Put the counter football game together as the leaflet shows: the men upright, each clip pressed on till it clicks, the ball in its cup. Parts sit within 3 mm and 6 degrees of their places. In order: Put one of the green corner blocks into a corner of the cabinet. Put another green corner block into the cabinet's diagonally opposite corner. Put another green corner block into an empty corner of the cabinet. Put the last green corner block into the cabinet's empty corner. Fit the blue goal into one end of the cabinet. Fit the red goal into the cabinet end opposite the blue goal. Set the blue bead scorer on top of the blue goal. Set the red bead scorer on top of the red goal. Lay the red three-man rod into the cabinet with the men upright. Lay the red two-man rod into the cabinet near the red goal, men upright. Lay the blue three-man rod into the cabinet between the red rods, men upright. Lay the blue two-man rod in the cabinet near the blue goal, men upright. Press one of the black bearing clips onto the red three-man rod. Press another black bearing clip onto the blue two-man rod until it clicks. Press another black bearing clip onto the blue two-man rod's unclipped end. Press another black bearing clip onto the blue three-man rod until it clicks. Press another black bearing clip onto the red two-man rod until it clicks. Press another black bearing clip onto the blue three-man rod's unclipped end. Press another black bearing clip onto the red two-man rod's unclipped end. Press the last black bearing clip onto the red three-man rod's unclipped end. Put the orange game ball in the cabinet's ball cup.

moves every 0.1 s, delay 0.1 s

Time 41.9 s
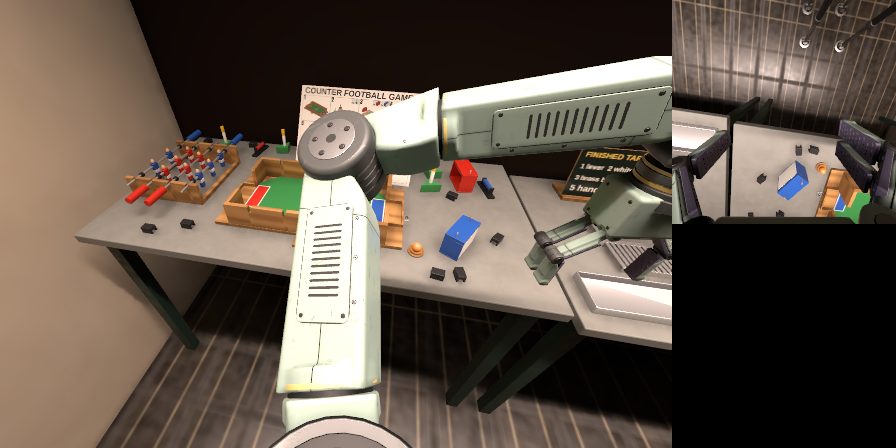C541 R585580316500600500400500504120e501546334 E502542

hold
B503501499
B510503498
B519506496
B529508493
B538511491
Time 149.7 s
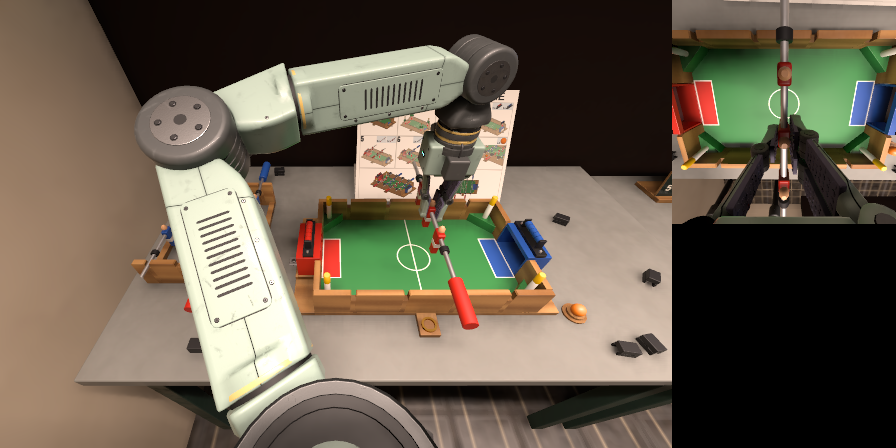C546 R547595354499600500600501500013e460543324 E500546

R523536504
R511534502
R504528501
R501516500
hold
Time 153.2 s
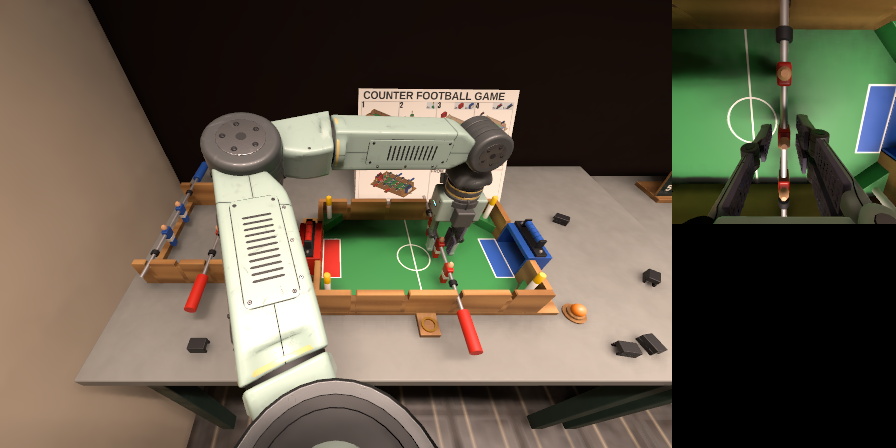C546 R556621354500600500600500500030e469554333 E500546

R489462501
R476463502
R458472504e466493481
R442483505e454499475
R433492505e449504470
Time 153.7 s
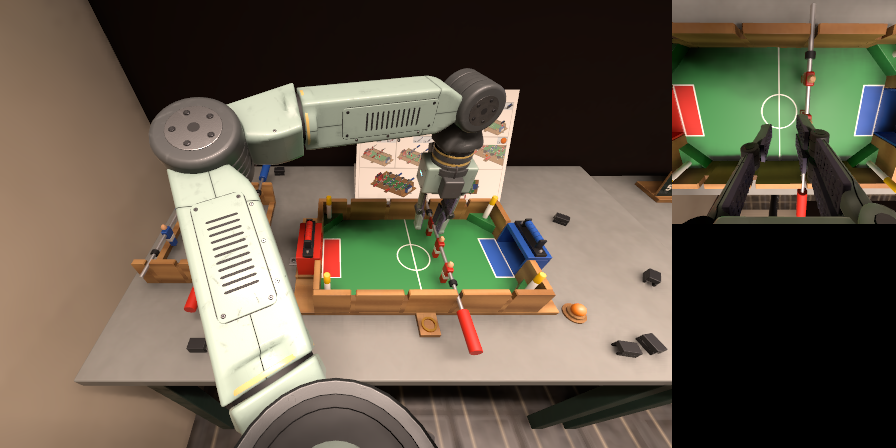C546 R546604355500600501600500500030e460547326 E500546

R433497505500500500503e451508468
R433501505500500501503
R431501505
R431500505
R433500505
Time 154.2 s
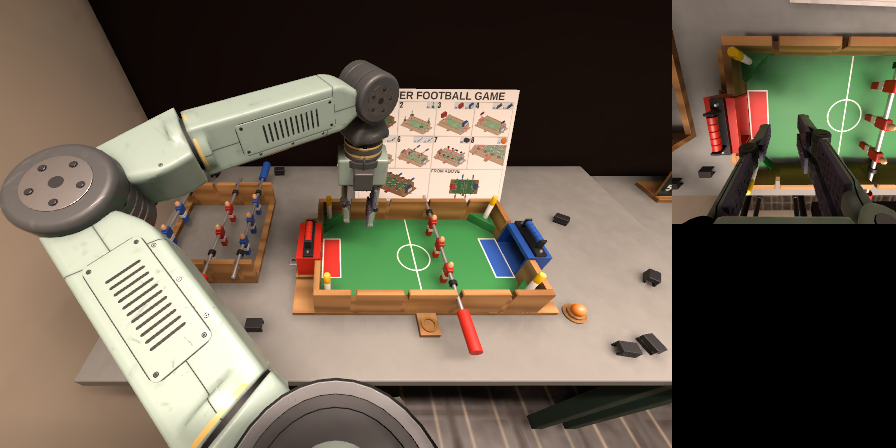C546 R506602358501600501600499500033e434551308 E500546

R434500505
R434500505
R434500506
R432500505499500501503
R433500505
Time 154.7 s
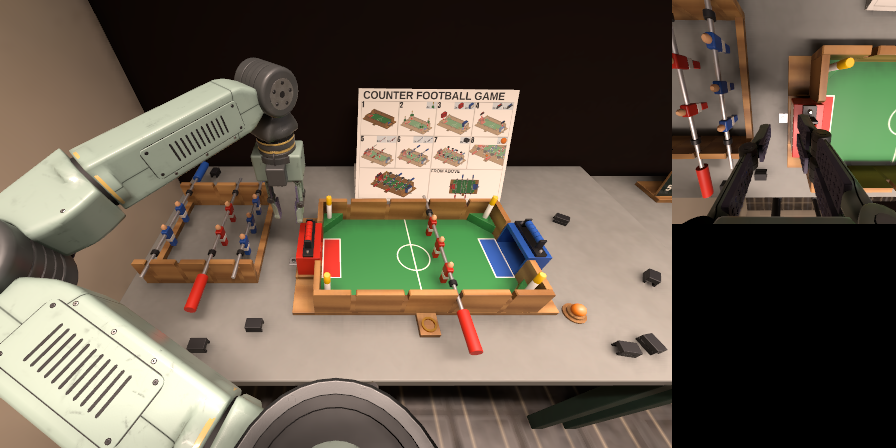C546 R470602361501600501600499500033e420556289 E500546

R434500505
R434502505e494496480
R440506505e496495484
R454510504
R474513503
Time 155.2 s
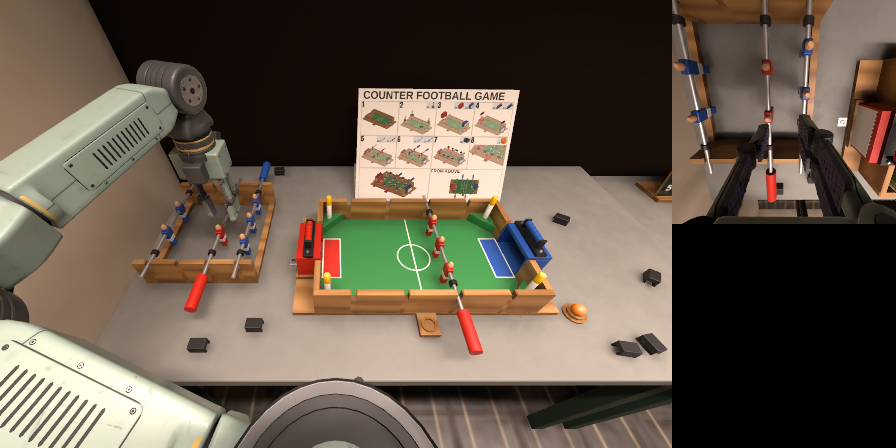C546 R435604363500600500600500500036e415557277 E500546

R488509502
hold
R500500500500500500500
hold
hold
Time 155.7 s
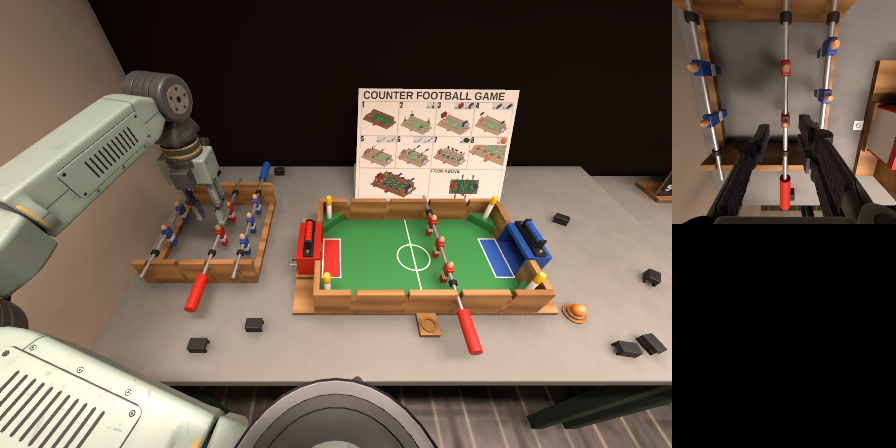C546 R430607364500600500600500500036e414559276 E500546

R502510499
R503519499500500500496
R501524499
R500524500500500500494
R500523500
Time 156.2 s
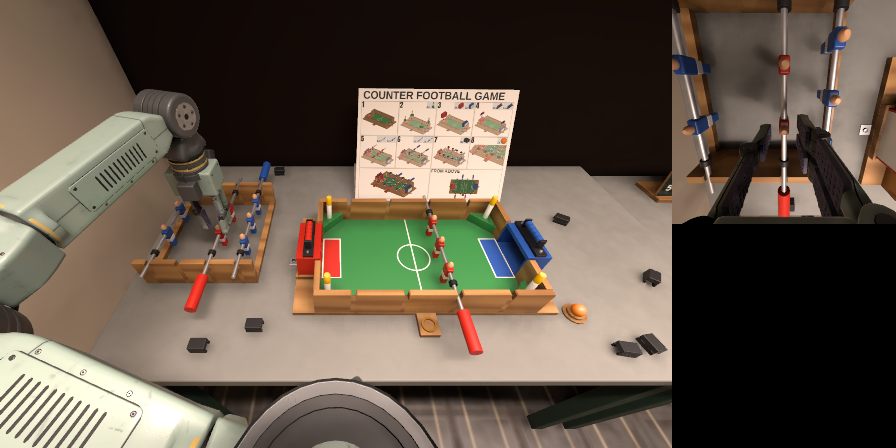C546 R431615363500600500600500500031e413562275 E500546

R500519500
R500511500
hold
hold
R500499500501500500470
hold
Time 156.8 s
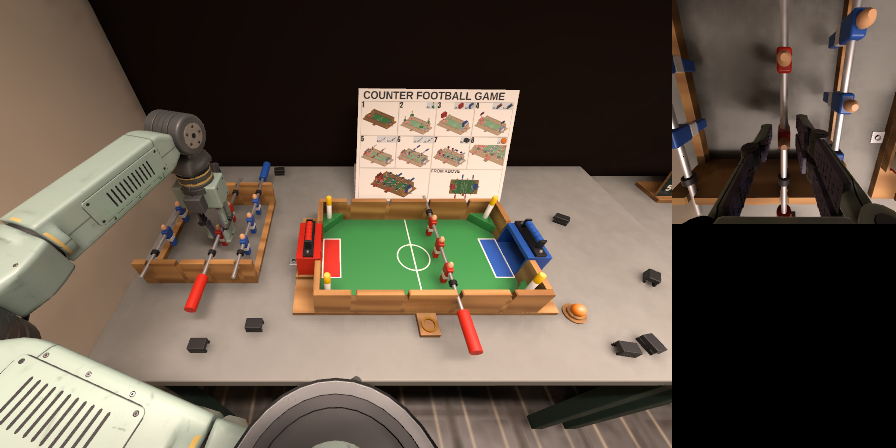C546 R431621363500600500600500500030e412566275 E500546

R500500500500500500500
hold
hold
hold
hold
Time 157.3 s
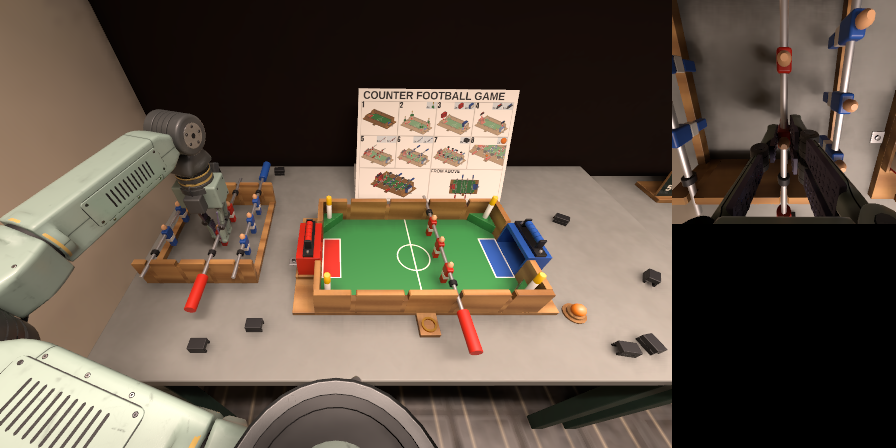C546 R431621363500600500600500500014e412566275 E500546

hold
hold
hold
R501486500
R502470499
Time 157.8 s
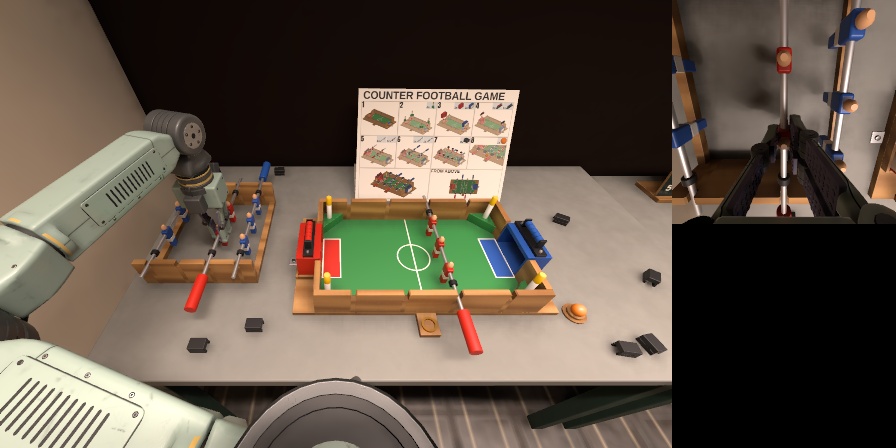C546 R431621363500600500600500500013e412566275 E500546

R508452498
R517443496
R533448492
R547460488
R558477486
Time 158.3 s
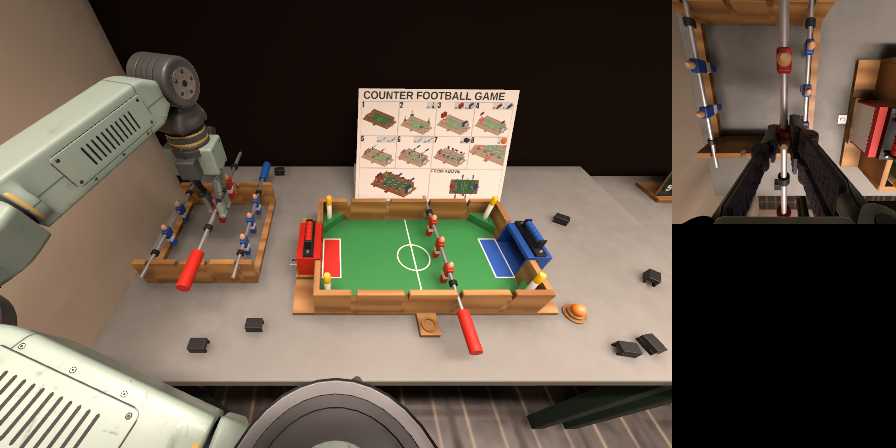C546 R436600362500600501600500500013e415554275 E500546

R564491484
R568498483
R567500483
R566502484
R567504484e515493527
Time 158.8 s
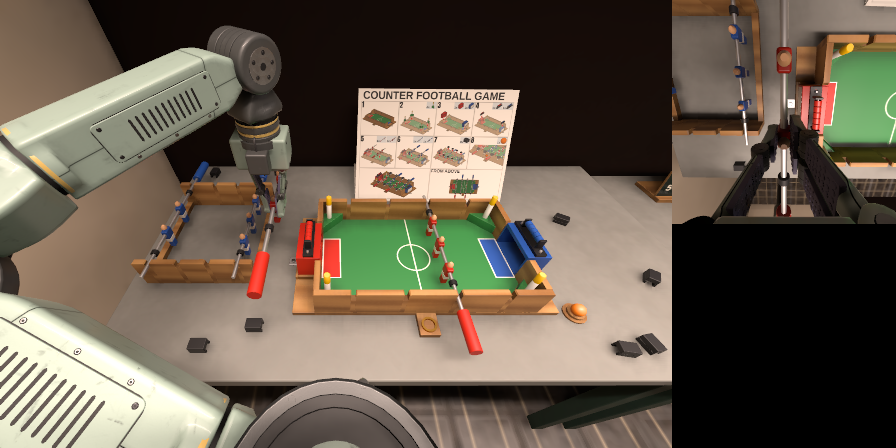C546 R472591353499600500600501500013e420545281 E500546

R563512484e513509535
R556521486e512514535
R540531490
R527538493
R514536496
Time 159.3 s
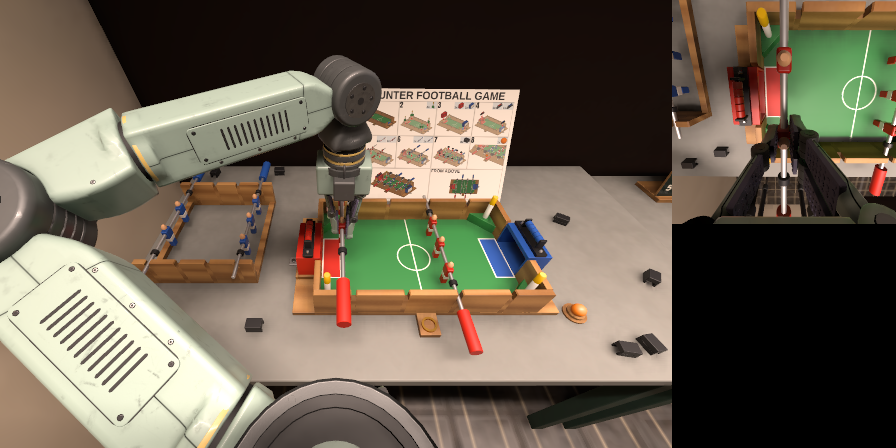C546 R503600346499600500600501500013e428546296 E500546

R506529499
R501517500
hold
hold
hold
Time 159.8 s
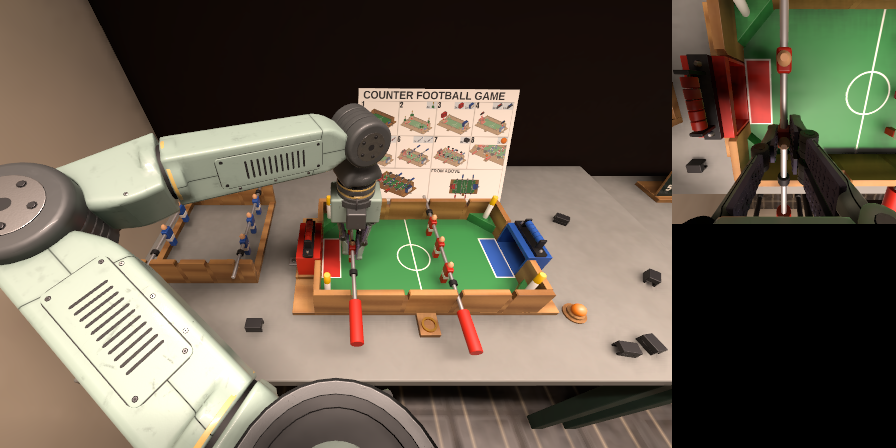C546 R507612345500600500600500500013e428551300 E500546

hold
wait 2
R501506500
R501512500
R500515500
R500514500
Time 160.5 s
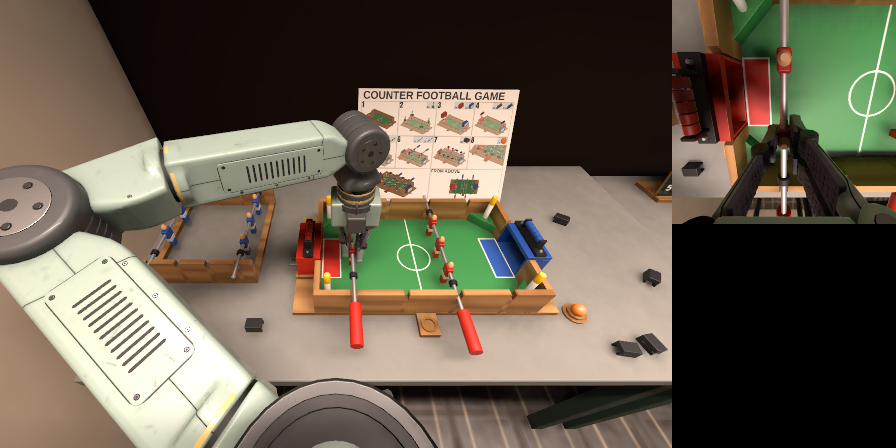C546 R507616345500600500600500500013e428552300 E500546

R500513499
R500511500
R500507500
hold
hold
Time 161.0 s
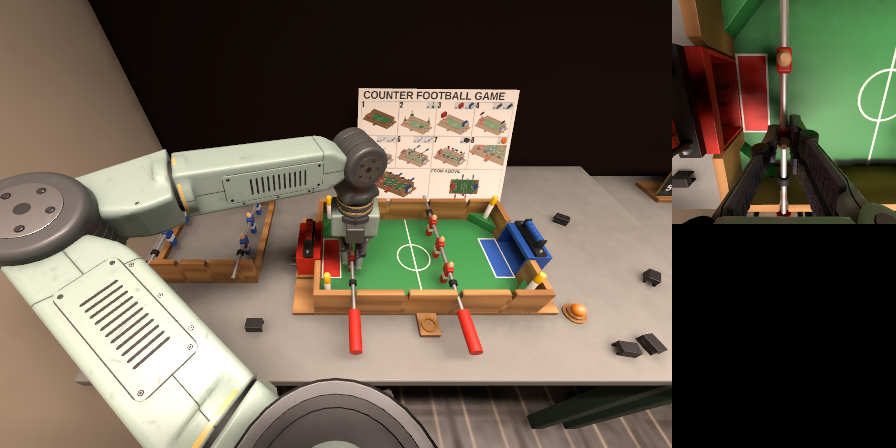C546 R507621345500600500600500500013e428554301 E500546

R500501500500500501517
hold
R500501500500500500500
hold
hold
hold
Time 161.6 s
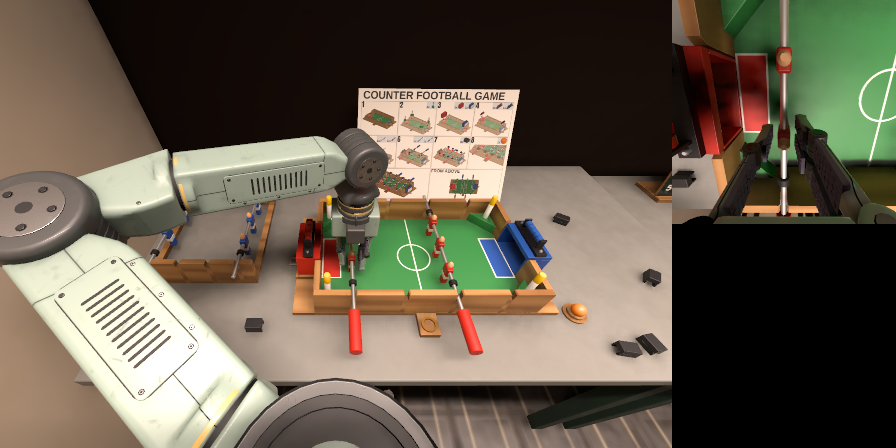C546 R507622345500600500600500500028e428554301 E500546

hold
hold
R500485500
R499470501
R492460506
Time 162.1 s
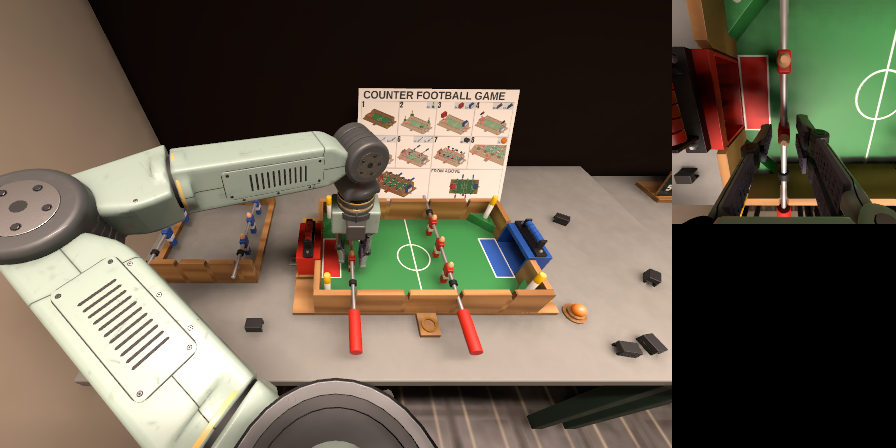C546 R507619345500600500600500500030e428553301 E500546

R482461513
R467471526
R453484536500500500503e491508491
R444495538
R441499535500500500504
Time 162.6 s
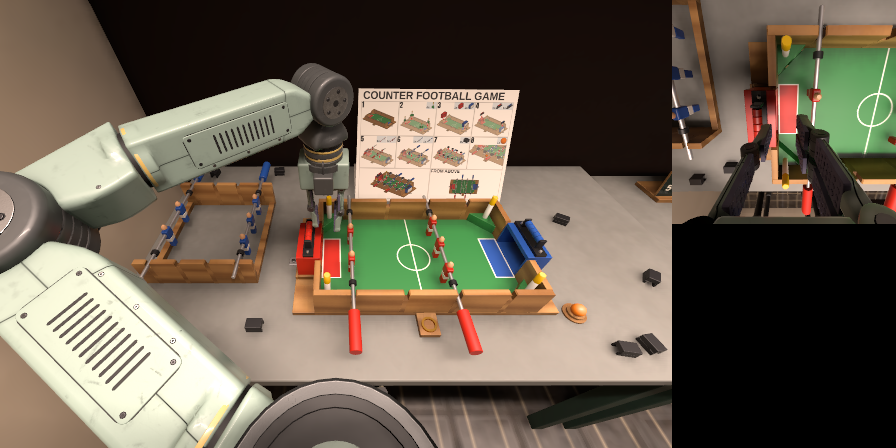C546 R491602357501600500600499500033e426550295 E500546

R437500531
R436500525
R435502521
R438504517
R454511511
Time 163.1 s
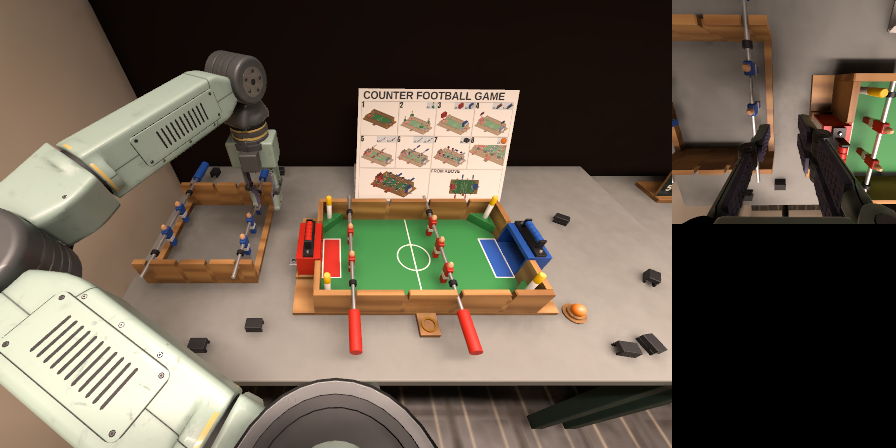C546 R457602371501600500600499500035e421555290 E500546

R473515506
R488511503
hold
hold
hold
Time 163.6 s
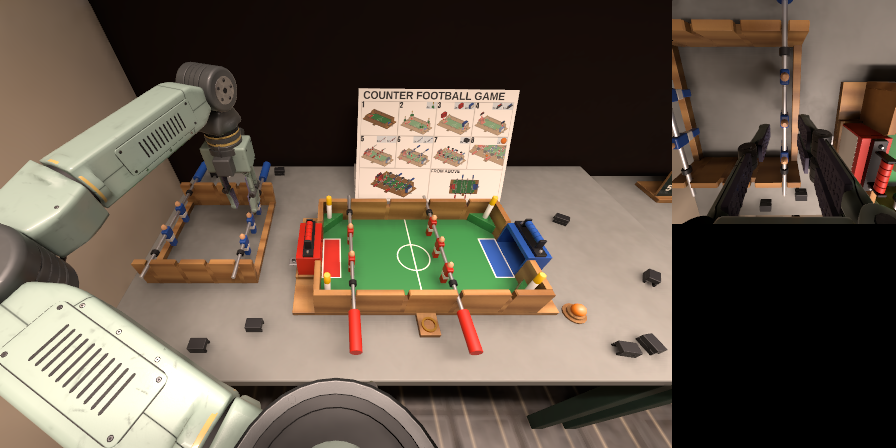C546 R446607374501600500600499500035e419558288 E500546

R500510500
R499519500500500500497
R499524500
R500524500500500500495
R500523500
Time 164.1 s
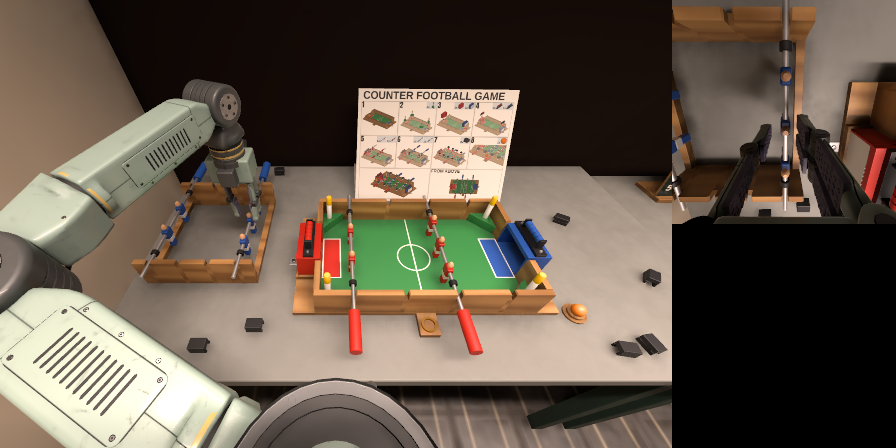C546 R446613374500600500600500500031e418561288 E500546

R500520500
R500511500
hold
hold
R500500500500500500470
hold
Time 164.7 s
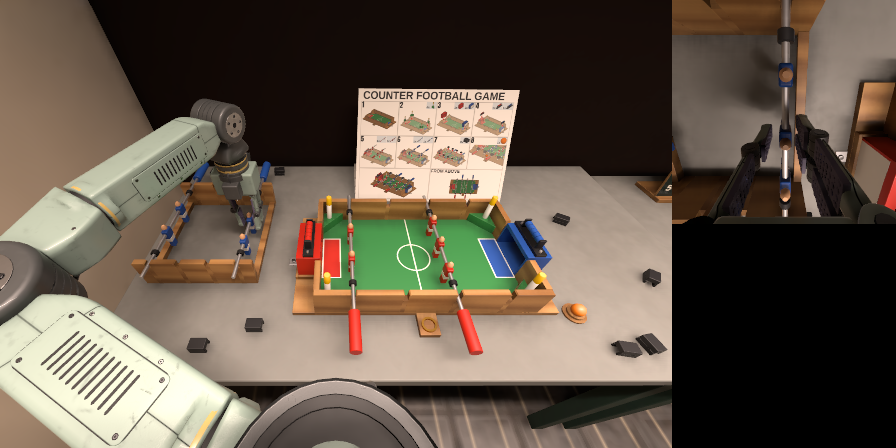C546 R446621374500600500600500500030e417565288 E500546

hold
hold
hold
hold
hold
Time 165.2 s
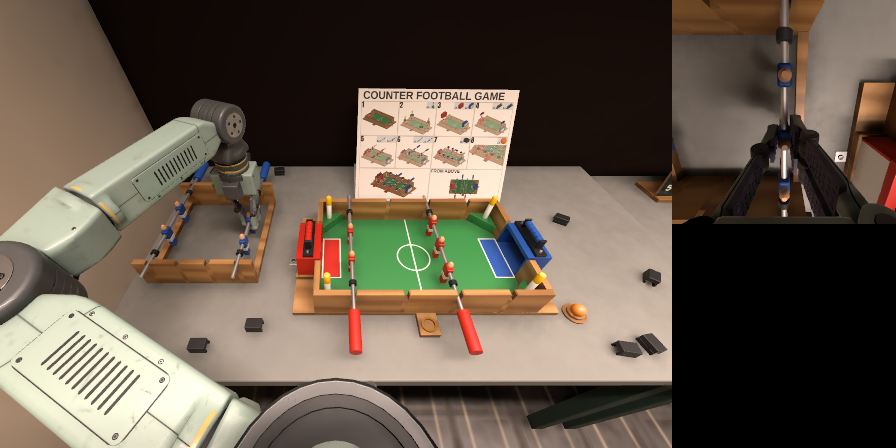C546 R446621374500600500600500500014e417565288 E500546

hold
hold
hold
R500487500
R501471499
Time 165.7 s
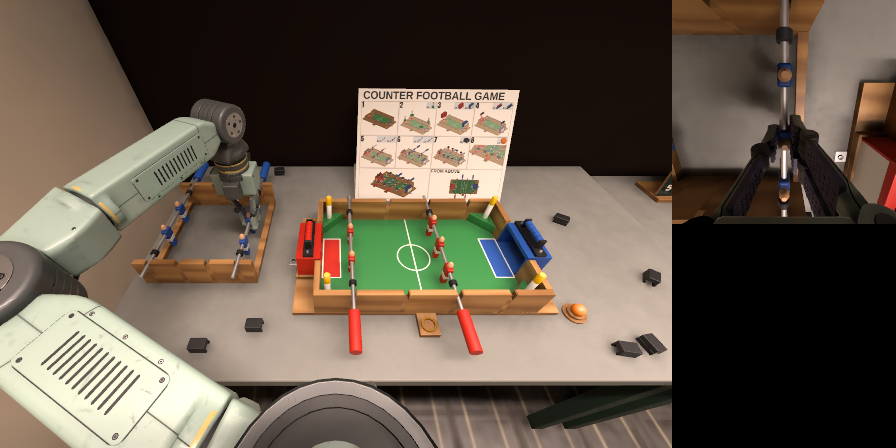C546 R446621373500600500600500500013e417565288 E500546

R507454498
R515445497
R530448494
R544459490
R556474487
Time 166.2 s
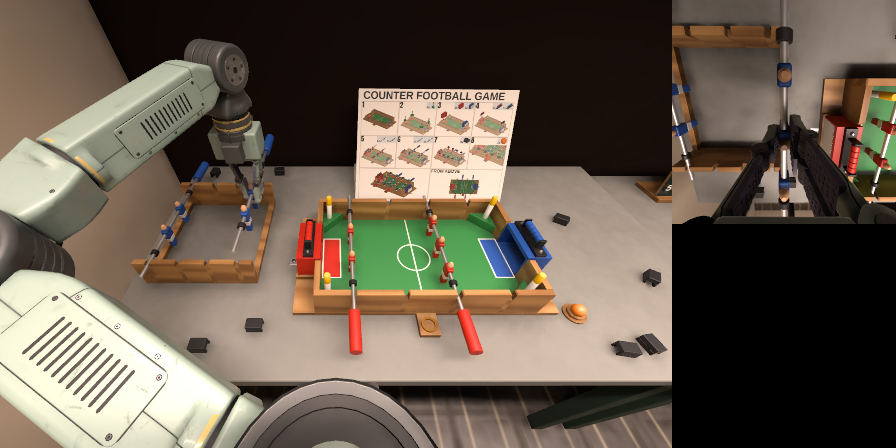C546 R456596371500600500600500500013e421553289 E500546

R561489486
R564497486e513493518
R566500486
R565501486
R565501485
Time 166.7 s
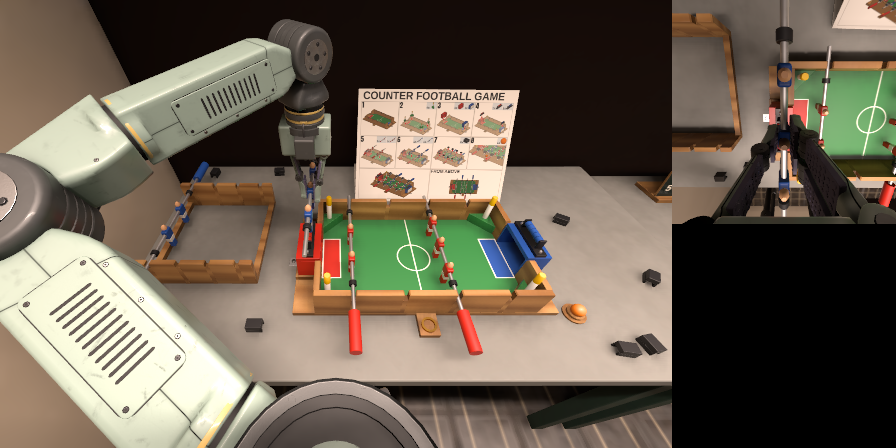C546 R489592364499600500600501500013e428546297 E500546

R566501485
R564503486e527505533
R558512487e526514534
R550523489e524511528
R538532492
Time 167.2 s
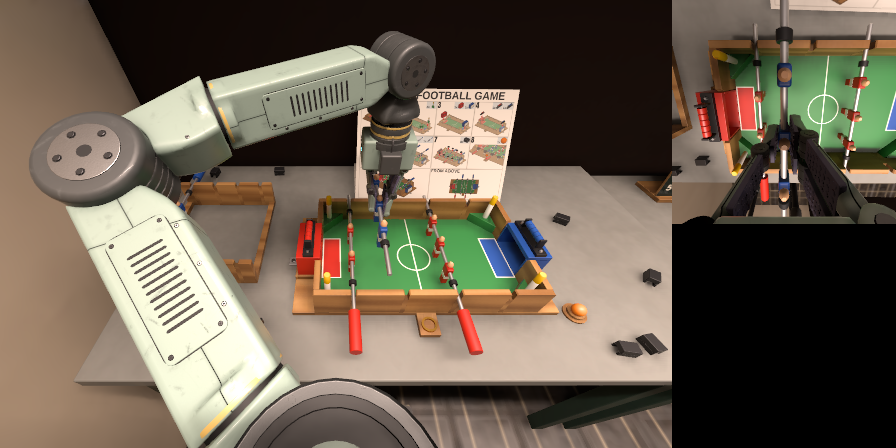C546 R522595356500600500600500500013e442545312 E500546

R523536495
R511535498
R504528499
R501515499
R500504500
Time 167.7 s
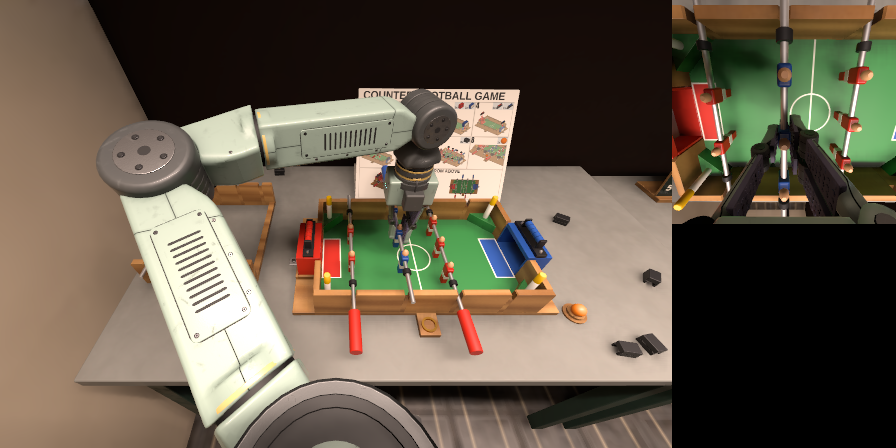C546 R532612354500600500600500500013e448551320 E500546

hold
hold
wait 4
R500506500
R500513500501500501500
R500515500
